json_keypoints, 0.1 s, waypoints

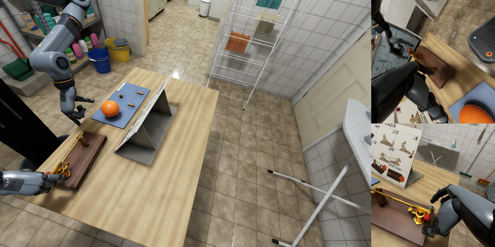R 536 -14 892, -20 33 -92, 90 42 -5, 40, tips 17 7 124, 27 85 125, 6 44 75, -13 40 67. L 404 227 942, 18 45 -87, -32 87 38, 70, tips 17 13 122, 29 -103 124, 6 -44 75, -13 -40 66. Base. Camera 978 66 1510, -27 56 -78, 81 57 13
{"right": {"points": [561.1, -53.5, 1002.6, 509.2, -26.4, 893.5, 563.8, -0.8, 890.6], "thumb": [16.7, 7.5, 123.7], "index": [27.0, 84.7, 125.1], "middle": [5.6, 43.9, 75.0], "ring": [-13.1, 40.4, 67.1]}, "left": {"points": [382.3, 172.9, 1047.1, 389.5, 266.2, 959.6, 418.3, 188.2, 925.0], "thumb": [16.6, 12.9, 121.9], "index": [28.8, -103.5, 124.4], "middle": [5.6, -43.9, 74.7], "ring": [-13.1, -40.4, 66.3]}, "base": [0.0, 0.0, 0.000]}

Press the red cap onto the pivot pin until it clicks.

{"right": {"points": [552.1, -49.9, 1003.9, 506.9, -19.8, 892.7, 564.3, -1.1, 890.8], "thumb": [16.8, 7.4, 123.7], "index": [27.1, 84.9, 125.1], "middle": [5.6, 43.9, 75.3], "ring": [-13.2, 40.5, 66.5]}, "left": {"points": [411.7, 236.0, 1051.6, 374.2, 313.1, 956.3, 425.5, 246.1, 924.5], "thumb": [16.7, 12.9, 121.9], "index": [29.3, -105.4, 124.3], "middle": [5.6, -43.9, 74.8], "ring": [-13.4, -40.7, 65.5]}, "base": [0.1, 0.0, 0.000]}
